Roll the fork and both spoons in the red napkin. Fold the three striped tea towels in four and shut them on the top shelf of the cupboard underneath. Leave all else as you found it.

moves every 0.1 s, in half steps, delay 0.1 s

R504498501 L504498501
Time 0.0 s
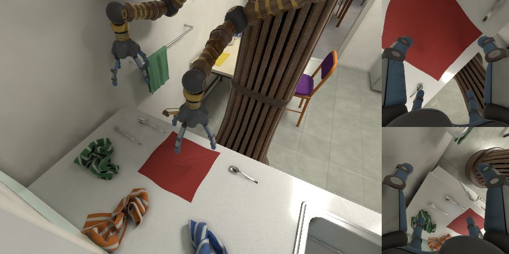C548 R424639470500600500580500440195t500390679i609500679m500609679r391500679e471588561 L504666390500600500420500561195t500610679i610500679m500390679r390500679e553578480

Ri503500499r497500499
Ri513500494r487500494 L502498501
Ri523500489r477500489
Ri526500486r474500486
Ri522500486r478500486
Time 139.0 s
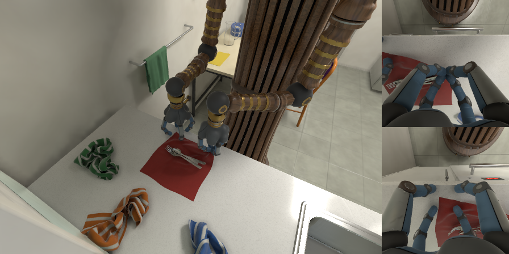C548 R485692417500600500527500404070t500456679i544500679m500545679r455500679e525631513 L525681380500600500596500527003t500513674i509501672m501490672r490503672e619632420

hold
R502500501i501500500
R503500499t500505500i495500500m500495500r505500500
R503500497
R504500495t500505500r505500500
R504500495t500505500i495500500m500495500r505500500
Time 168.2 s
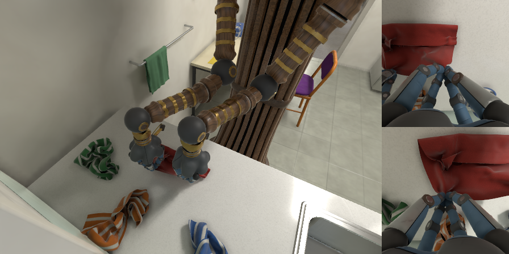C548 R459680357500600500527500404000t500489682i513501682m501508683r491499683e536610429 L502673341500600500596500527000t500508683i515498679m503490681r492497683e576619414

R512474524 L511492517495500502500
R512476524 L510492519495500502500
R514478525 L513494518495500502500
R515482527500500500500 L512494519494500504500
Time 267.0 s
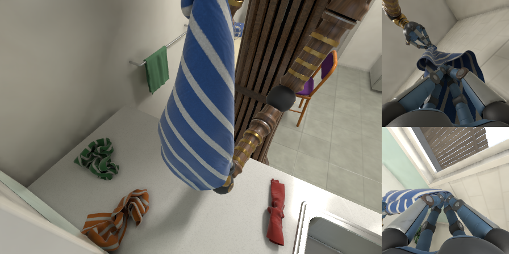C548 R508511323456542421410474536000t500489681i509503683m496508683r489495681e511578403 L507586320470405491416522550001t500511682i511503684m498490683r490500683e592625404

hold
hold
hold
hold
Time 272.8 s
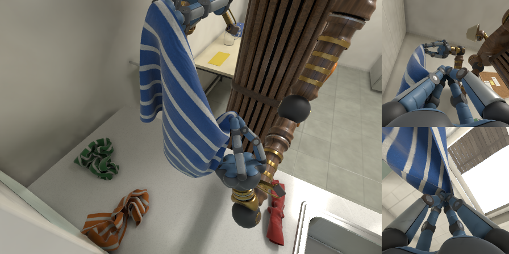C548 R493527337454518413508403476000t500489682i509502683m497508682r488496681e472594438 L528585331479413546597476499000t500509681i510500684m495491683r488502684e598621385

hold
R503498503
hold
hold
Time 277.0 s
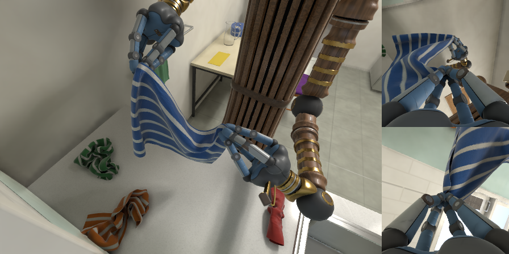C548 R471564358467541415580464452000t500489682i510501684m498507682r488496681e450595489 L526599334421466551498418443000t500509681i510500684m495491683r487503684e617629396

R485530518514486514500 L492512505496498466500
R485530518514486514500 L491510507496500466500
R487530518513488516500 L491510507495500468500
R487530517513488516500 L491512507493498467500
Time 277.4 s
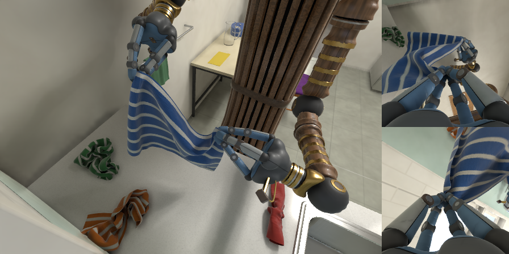C548 R467571361471545416588479458000t500489682i510501684m498507682r488496681e447591499 L523602335415489552478419446000t500509681i510500684m495491683r487503684e618629396

R485530516513486516500 L491512507493498467500
R485532516516486515500 L492510505493500467500
R485532516516488515500 L494508504486498475500t500475484
R485534516514488514500 L494510504477494481500
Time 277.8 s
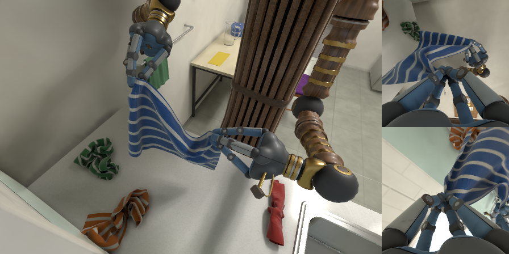C548 R464578364473550418593492464000t500489682i510501684m498507682r488496681e443586508 L521605336414509551461423449000t500509681i510500684m495491683r487503684e617628394

R487540517512488507500e489476534 L493510506472494485500
R487546517511492500500e496484533 L493508506471494487500
R488552515509494493500e501492530 L493508506471494487500
R488554515510496491500e503496527 L493510506469494486500
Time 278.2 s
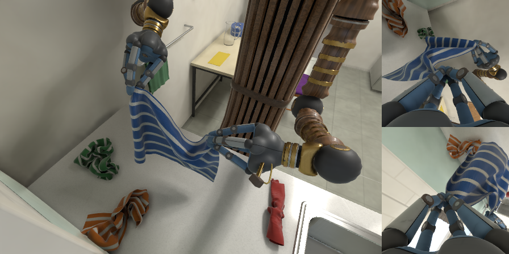C548 R460588367477556421596500472000t500489682i510501684m498507682r488496681e442581515 L519609336415532542452420464000t500508681i510499684m495491683r487502684e617628394

R486556514510496491500e503496525 L493510506469494486500
R487558512508494490500e502494522 L494508504471494487500
R487556512509494488500e500494522 L494508504472494485500
R489554513511496489500e499492515 L494508504471494487500
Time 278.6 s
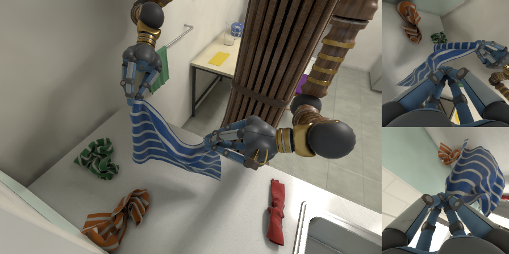C548 R457602370484563424597494475000t500489682i510501683m498507682r488495682e443581522 L517612337418549529445419480000t500508681i510499684m495491683r487502684e617629397

R489546513509496493500 L494506504475494488500
R494540511507496494500 L496506505478496490500
R495532509506498496500 L500506504483498494500
R498522506504498495500 L501504503489498496500
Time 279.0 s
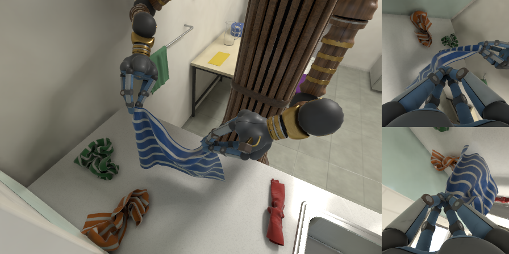C548 R454612373490568427597490477000t500489682i509501683m498507682r488495682e443580525 L515614337422560517438422493000t500508681i510499684m495490683r487502684e617629399

R501512503
hold
R504498501
hold
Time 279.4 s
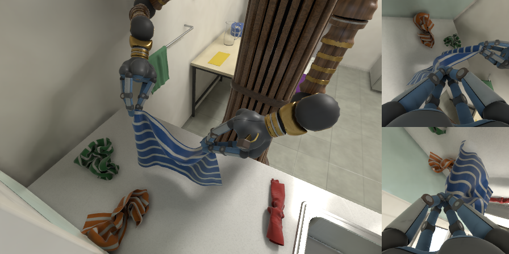C548 R454615373492569428597488478000t500489682i509501683m498507682r488495682e443580526 L515615337423562514437422495000t500508681i510499684m495490683r487502684e617629400

hold
hold
hold
hold
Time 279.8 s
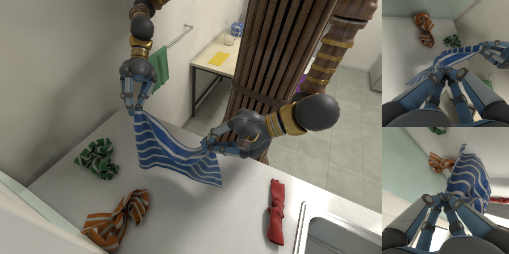C548 R454615373492569428597488478000t500489682i509501683m498507682r488495682e443579526 L515615337423562514437422495000t500508681i510499684m495490683r487502684e617629400

R505498498 L504500500
hold
L504500500
hold
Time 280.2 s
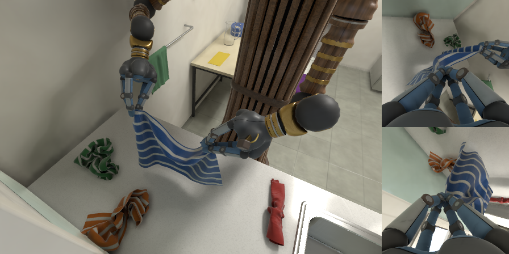C548 R454615373492569428597488478000t500489682i509501683m498507682r488495682e443580526 L515615337423562514437422495000t500508681i510499684m495490683r487502684e617629400

hold
hold
hold
hold
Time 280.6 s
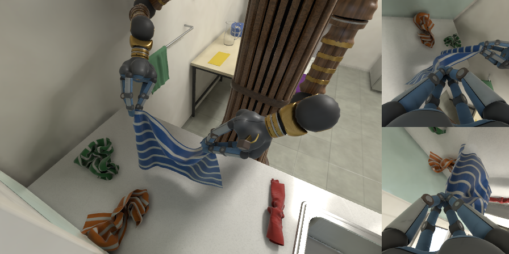C548 R454615373492569428597488478000t500489682i509501683m498507682r488495682e443580526 L515615337423562514437422495000t500508681i510499684m495490683r487502684e617629400

L504498500
hold
hold
hold
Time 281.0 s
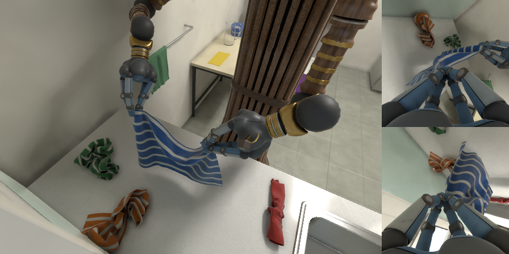C548 R454615373492569428597488478000t500489682i509501683m498507682r488495682e443580526 L515615337423562514437422495000t500508681i510499684m495490683r487502684e617629400

hold
hold
hold
hold
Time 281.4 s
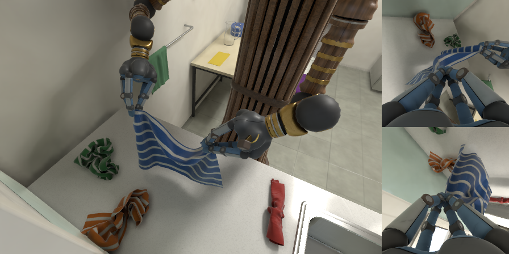C548 R454615373492569428597488478000t500489682i509501683m498507682r488495682e443580526 L515615337423562514437422495000t500508681i510499684m495490683r487502684e617629400

hold
hold
hold
hold
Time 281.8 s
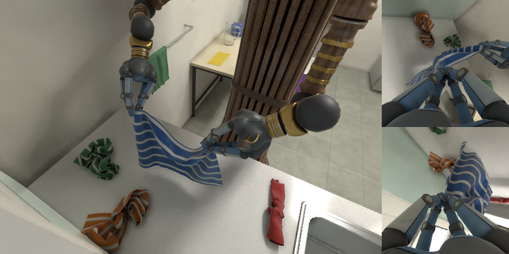C548 R454615373492569428597488478000t500489682i509501683m498507682r488495682e443580526 L515615337423562514437422495000t500508681i510499684m495490683r487502684e617629400

hold
hold
hold
hold
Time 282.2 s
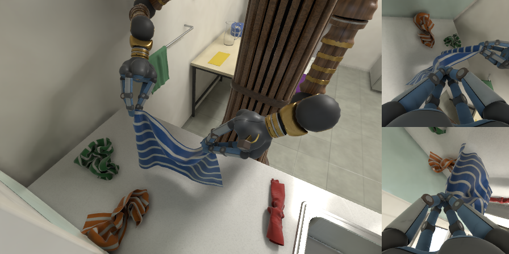C548 R454615373492569428597488478000t500489682i509501683m498507682r488495682e443580526 L515615337423562514437422495000t500508681i510499684m495490683r487502684e617629400

hold
hold
hold
hold
hold
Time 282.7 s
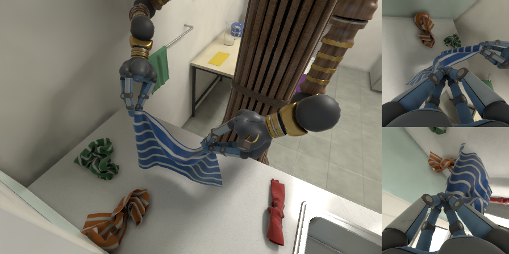C548 R454615373492569428597488478000t500489682i509501683m498507682r488495682e443580526 L515615337423562514437422495000t500508681i510499684m495490683r487502684e617629400

hold
hold
hold
R511498504501498503500 L516500504496498500500
R520500510502498507500 L529500509494498500500
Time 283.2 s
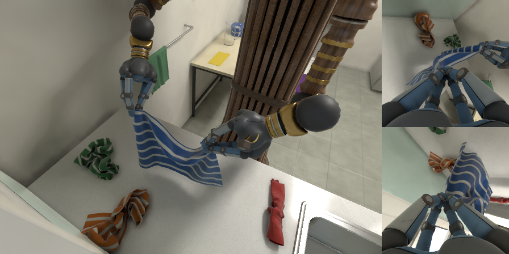C548 R454615373492569428597488478000t500489682i509501683m498507682r488495682e443580526 L515615337423562514437422495000t500508681i510499684m495490683r487502684e617629400

R530502518501496509500 L542502514491498501500
R538502523502494511500 L554504516487496501500
R541504526504494512500 L558504516487496501500
R542502525504494512500 L558504516487496501500
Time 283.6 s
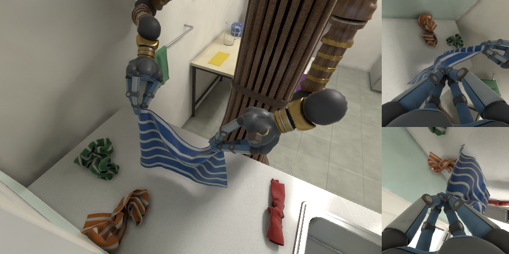C548 R459615376489569428598495480000t500489682i510501683m498507682r488495682e444580528 L523616339422562508437422499000t500508681i510499684m495490683r487502684e621631408

R540504524504494512500 L556504515487496499500
R539506521504494512500 L556504515487496499500
R538504523504494512500 L556506515487498501500
R540504524502494511500 L556506515487498501500
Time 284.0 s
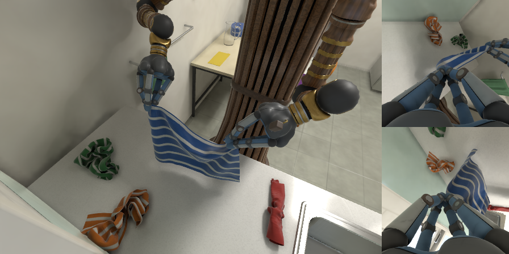C548 R467617382486570430599504484000t500489682i510501683m498507682r488495682e446581530 L535617342422562499438422505000t500508680i510499684m495490683r487501684e628632420

R542504525504494512500 L557504518487496501500
R540504524504494512500 L556504517487496501500
R535502520503494510500 L550504515489496500500
R530502516503494508500 L541504511491498501500
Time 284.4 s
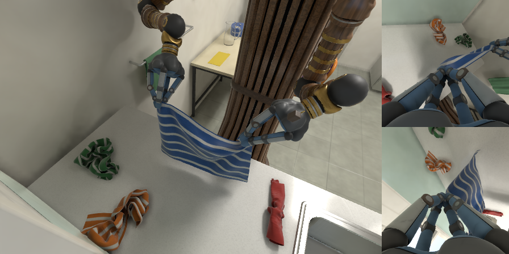C548 R475618387483570430598514489000t500489682i510501684m498507682r488495682e447582531 L547618346421561491438422511000t500508680i509499683m495490683r487501684e634632433

R523502513504496506500 L531502508494498500500
R514502508502498505500e504508500 L522502504496498500500
R509500504e506510500 L512502502
Re500504500
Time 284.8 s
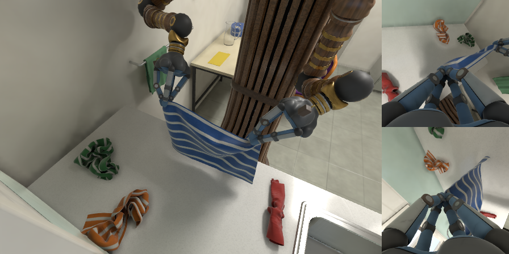C548 R479618390481570431598518492000t500489682i510501684m498507682r488495682e447582531 L554619347422560486438423514000t500508680i509499683m495490683r487501684e637631441

hold
hold
hold
L504498501
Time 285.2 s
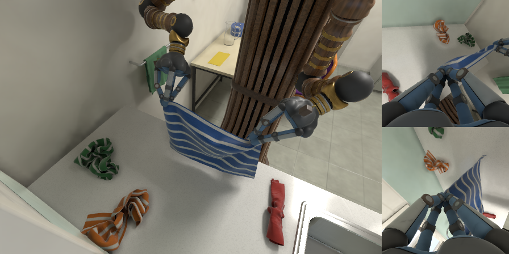C548 R480618390481570431598519492000t500489682i510501684m498507682r488495682e447583531 L554619348422560486438423514000t500508680i509499683m495490683r487501684e638631441

hold
hold
hold
hold
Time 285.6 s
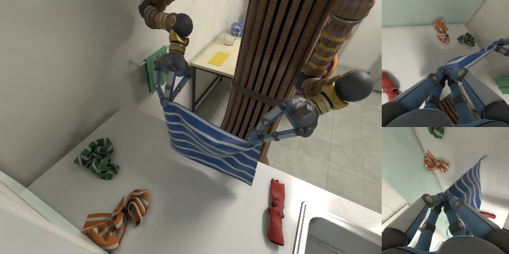C548 R480618390481570431598519492000t500489682i510501684m498507682r488495682e447583531 L554619348422560486438423514000t500508680i509499683m495490683r487501684e638631441

hold
hold
hold
hold
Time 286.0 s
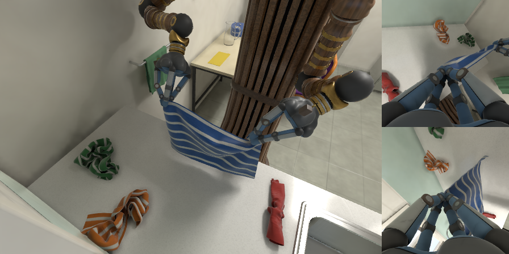C548 R480618390481570431598519492000t500489682i510501684m498507682r488495682e447583531 L554619348422560486438423514000t500508680i509499683m495490683r487501684e638631441

hold
hold
hold
hold
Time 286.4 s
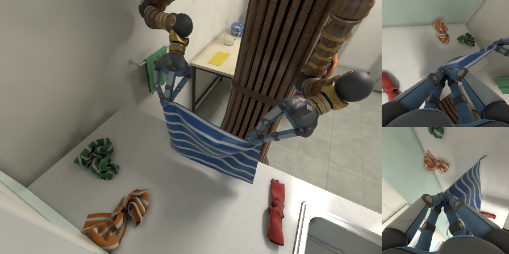C548 R480618390481570431598519492000t500489682i510501684m498507682r488495682e447583531 L554619348422560486438423514000t500508680i509499683m495490683r487501684e638631441

hold
hold
hold
hold
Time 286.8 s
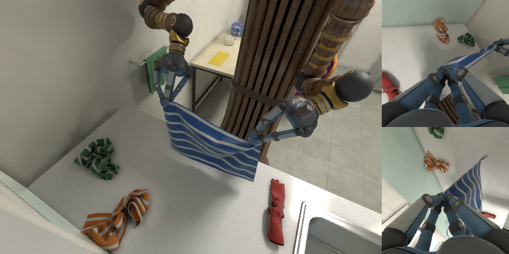C548 R480618390481570431598519492000t500489682i510501684m498507682r488495682e447583531 L554619348422560486438423514000t500508680i509499683m495490683r487501684e638631441

Re509512504
Re529534509
R504500501e543550510
Re548552508
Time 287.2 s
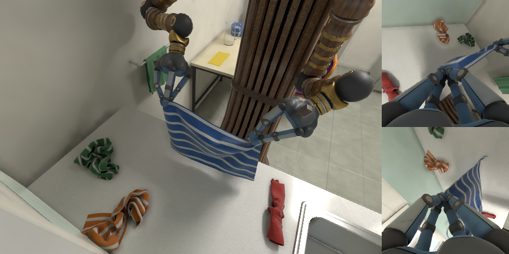C548 R479618390481570431598518492000t500489682i510501684m498507682r488495682e450586532 L554619348422560486438423514000t500508680i509499683m495490683r487501684e638631441

Re549552506
Re551550502
Re553548501
Re554546499
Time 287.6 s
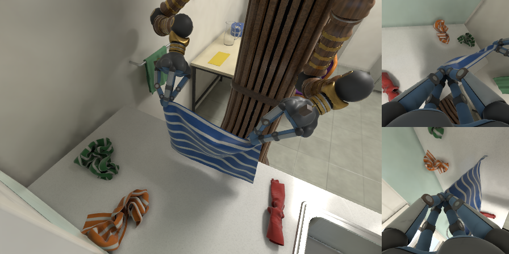C548 R480618390481570431598518492000t500489682i510501684m498507682r488495682e461597533 L554619348422560486438423514000t500508680i509499683m495490683r487501684e638631441

Re555546497
Re551542496
hold
hold
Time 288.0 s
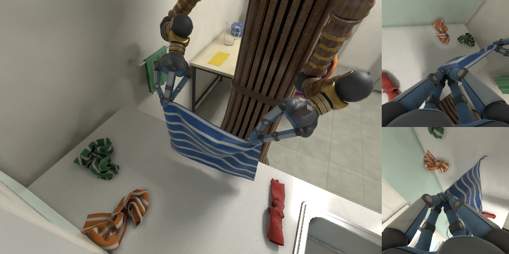C548 R480618390481570431598518492000t500489682i510501684m498507682r488495682e473607533 L554619348422560486438423514000t500508680i509499683m495490683r487501684e638631441

hold
Re505506498
hold
hold
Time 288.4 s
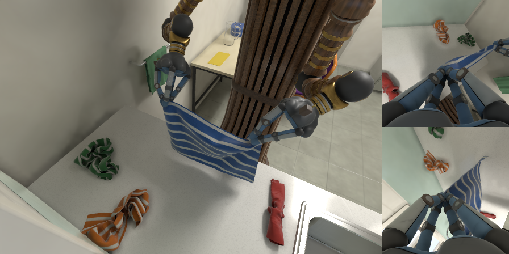C548 R479618390481570431598519492000t500489682i510501684m498507682r488495682e474608533 L554619348422560486438423514000t500508680i509499683m495490683r487501684e638631441

hold
hold
hold
hold
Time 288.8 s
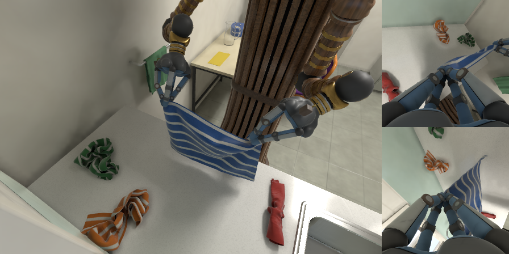C548 R480618390481570431598519492000t500489682i510501684m498507682r488495682e475608533 L554619348422560486438423514000t500508680i509499683m495490683r487501684e638631441

R502500501 L503502499
R502512501 L505514498
R499528497502500501500 L507526494501500498500
R495536496503500499500 L505536491
